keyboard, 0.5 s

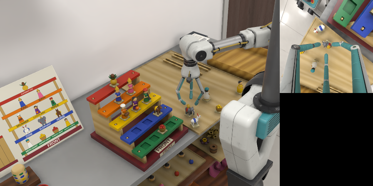R 154 923 1217, 0 100 0, -75 0 66, 47, tips 0 -30 199, 26 15 199, -26 15 200. Base. Camera 1028, -5 57 82, 100 9 0

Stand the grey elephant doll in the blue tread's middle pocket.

> f7
